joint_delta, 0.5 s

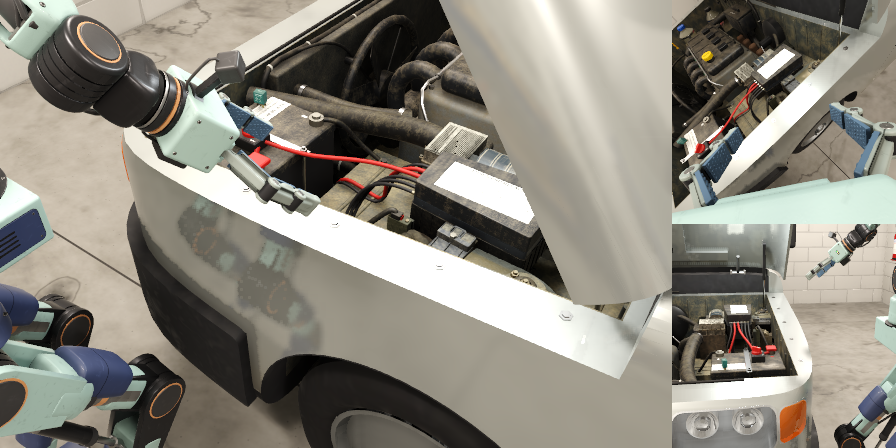R joints 94 3 11 131 71 39 74, 256 -420 244, 65 -33 -68, -50 -86 -6, 138. Torso joints 315. Camera -238 -823 738, 61 41 -68, 57 -82 2

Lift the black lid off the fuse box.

R342546598487810194463500
